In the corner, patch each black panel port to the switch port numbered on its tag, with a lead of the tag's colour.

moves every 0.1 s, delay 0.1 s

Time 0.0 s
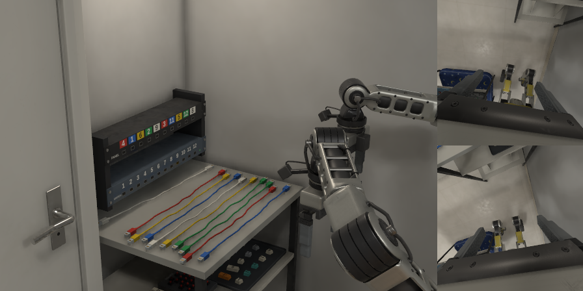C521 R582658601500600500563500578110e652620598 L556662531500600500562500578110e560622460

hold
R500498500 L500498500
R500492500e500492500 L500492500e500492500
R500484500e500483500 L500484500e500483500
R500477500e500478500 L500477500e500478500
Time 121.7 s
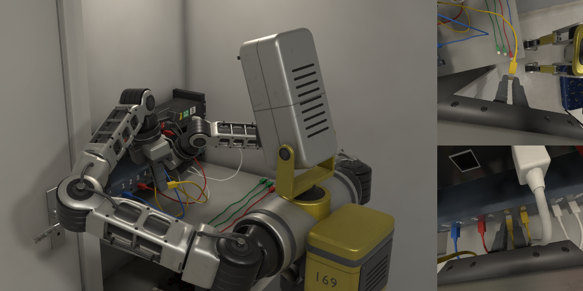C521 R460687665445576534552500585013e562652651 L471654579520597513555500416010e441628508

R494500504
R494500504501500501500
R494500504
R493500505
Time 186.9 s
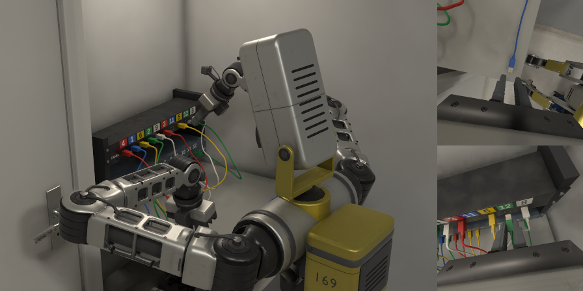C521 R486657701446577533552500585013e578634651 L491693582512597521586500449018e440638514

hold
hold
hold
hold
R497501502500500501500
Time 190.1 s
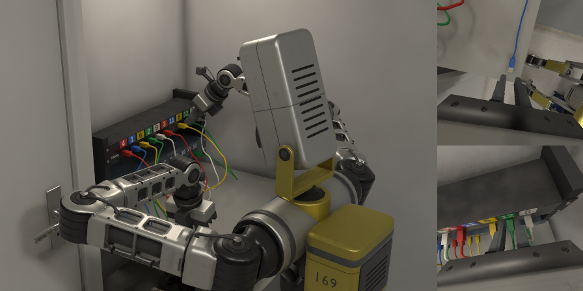C521 R481658704444576534552500585020e573635651 L491693582512597521586500449018e440638514

R518480489499500499500
R532473482499504499500
R543474478499508499500
R552486477500516499500e546498495
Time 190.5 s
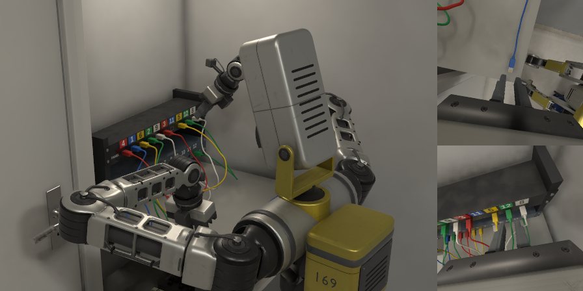C521 R491649698446576536556500583020e580633651 L491693582512597521586500449018e440638514

R556500479500523499500e547503493
R558508479499527500500
R558510480499528500500
R558511480500528500500
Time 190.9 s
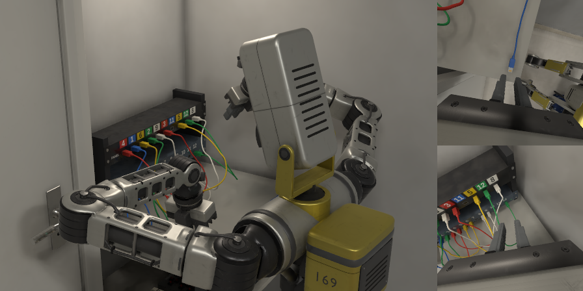C521 R512648690458576549576500564020e600634649 L491693582512597521586500449018e440638514

R556512481500528499500
R553515483499529499500
R548520486499529500500
R540528490499528500500
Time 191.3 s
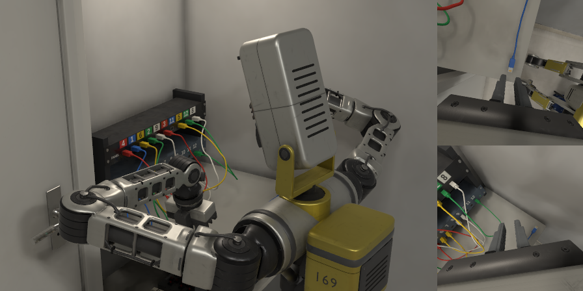C521 R538654682485576563597500524020e612640645 L491693582512597521586500449018e440638514

R532536494499528499500
R522546500499528499500
R514553504500528499500
R509557506500528500500e484502508
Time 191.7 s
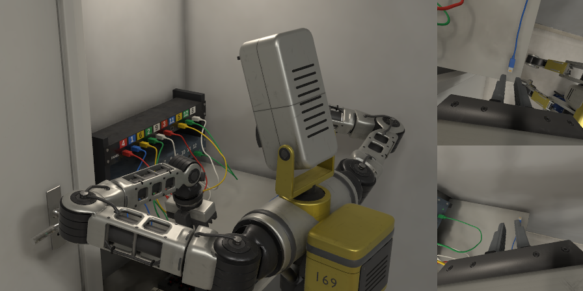C521 R550671681511577563599500483020e615644644 L491693582512597521586500449018e440638514

R506556507500526500500e481500509
R504546506500521500500e483499508
R503533504500515500500e486501506
R502517502500508501500e493502503
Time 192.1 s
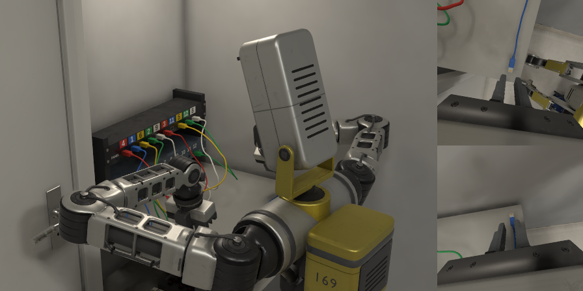C521 R553692683532576556587499450020e608645648 L491693582512597521586500449018e440638514

R500506501
hold
R500500500500500500500
R501502500 L500502501
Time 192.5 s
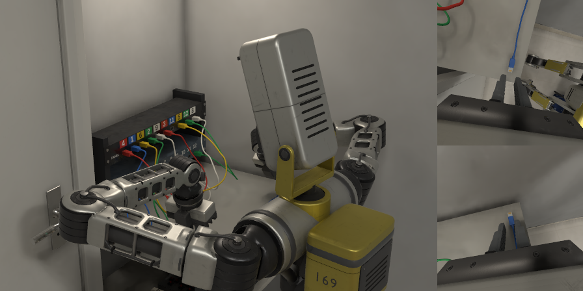C521 R553695684534577554584500446020e606645649 L491693582512597521586500449018e440638514

R503512504500499500500 L501510502
R506523509500498500500 L502519502
R507524510 L503524502
R505519507500499500500 L503524503500501500500
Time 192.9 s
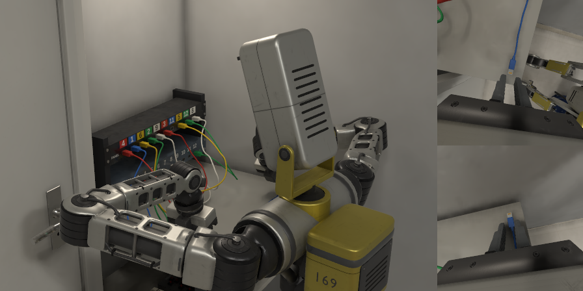C521 R555701686534577555585500447020e607647648 L492699583512597521586500449018e440640515

R503510503 L502520503
R501503501 L501513502
R500500500 L500506500
hold
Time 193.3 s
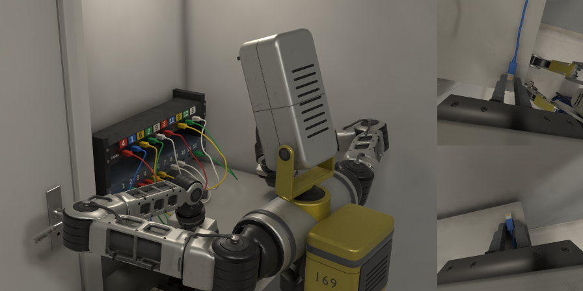C521 R556705687534577555585500448020e607648648 L493706584513597520585500448018e440645517

L500500500
R500500500500500500480 L500500500500500500482
hold
hold
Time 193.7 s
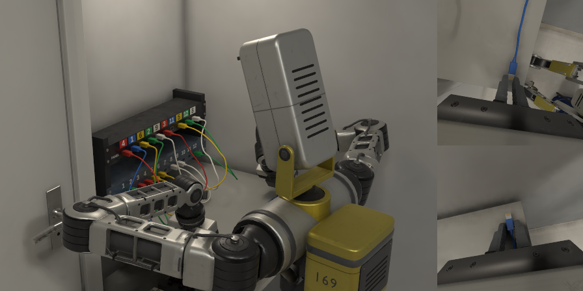C521 R556705687533577555585500448013e607648648 L493706584512597520585500448010e440645517

hold
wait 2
R502485498500499500500 L503486499
R503470495500497500500 L505469498
R502456493500491500500 L506453499500501500500e503473499
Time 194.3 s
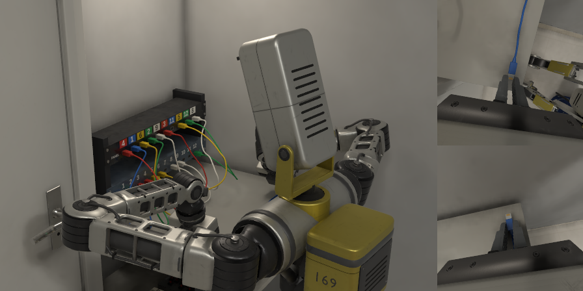C521 R556703687533577555586500448013e608648648 L493704584513597520585500448010e441644517

R499451492500483500500 L505445502500503500500e505470500
R492455494500477500500 L503449508500505500500e507474504
R484464497500474499500 L503459514500507500500
R475474501500472499500 L502470521500508500500
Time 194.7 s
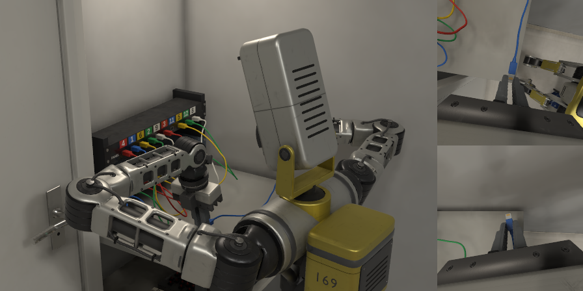C521 R554682684517577562596500474013e616647644 L495681585514597520583500444010e443633517

R471481503500472500500 L501477525500508500500
R470484503500472500500 L501481527500508500500
R470484503500471500500 L501481527501508500500
R470483503500471500500 L502481527501509500500
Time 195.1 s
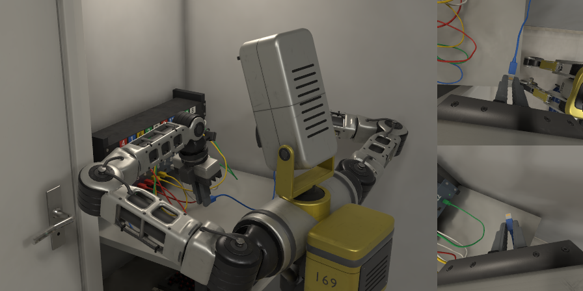C521 R544674685494577564600499509013e617647643 L495672595516597518576500435010e447629525

R470483503500472501500 L501481527500509500500
R470483504500472501500 L501481527500508500500
R470484504500472500500 L501481527500508500500
R469485503500471500500 L502481527501508500500
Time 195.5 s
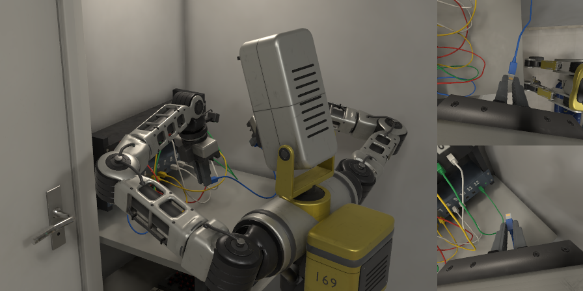C521 R529666686465577554584500554013e617646643 L496663608519597515566499425010e454627535

R467487504500472500500e487491506 L502482526501508500500
R463499510501476500500e481488508 L501484523500507501500
R460512515501481500500 L500487518500505501500
R463523517500488500500 L500492511501503500500
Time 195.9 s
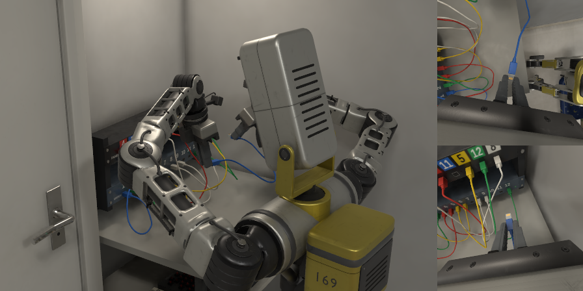C521 R517663688449577539561500579013e610642646 L496656617520597513558499418010e464624544

R468529517
R472532517 L500499501
R473533518
R473533518
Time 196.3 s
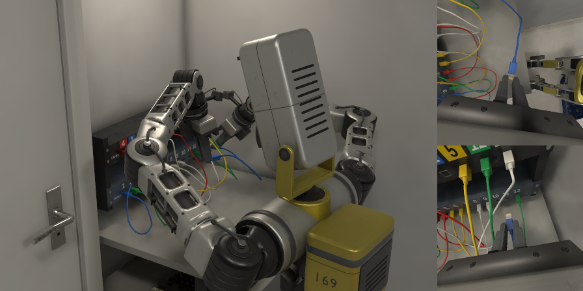C521 R500675696445577533552500585013e598641650 L496654620520597514555500417010e467624546

R474531517
R477522514
R482512511
R490504506
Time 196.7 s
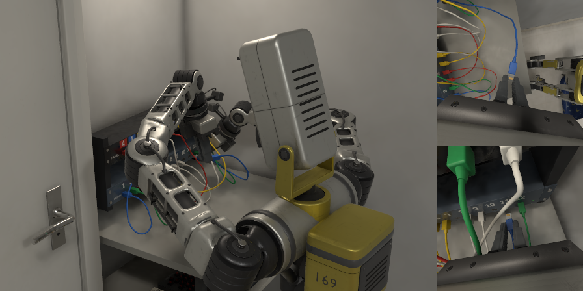C521 R490686703445577533552500585013e586643653 L496654620520597514555500417010e467624546

hold
hold
hold
R500500500
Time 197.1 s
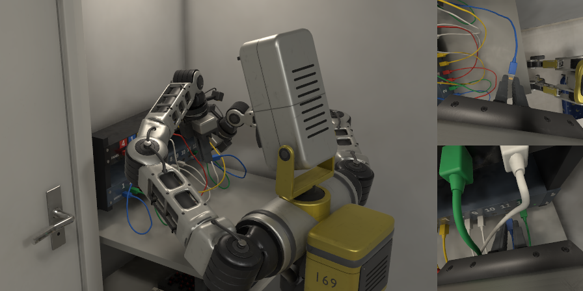C521 R488687704445577534553500585013e583644653 L497654620520597514555500417010e467624546

hold
hold
hold
R497501502501500501500
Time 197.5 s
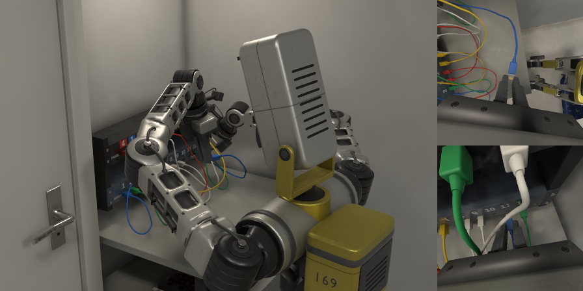C521 R488687704445577534553500585013e583644653 L496654620520597514556500417010e467624546

R494501504
R492501505501499501500
R492500506
R492500505
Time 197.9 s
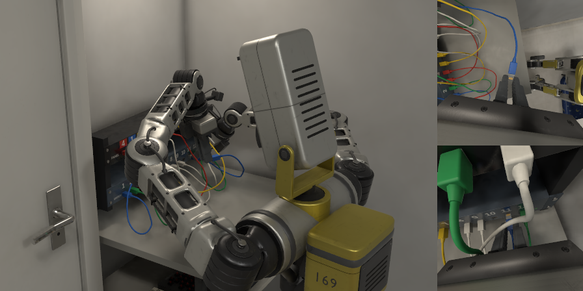C521 R486687705444576534552500585013e581644653 L496654620520597514556500417010e467624546

R492500505
R494500504
R494500504
R493500505
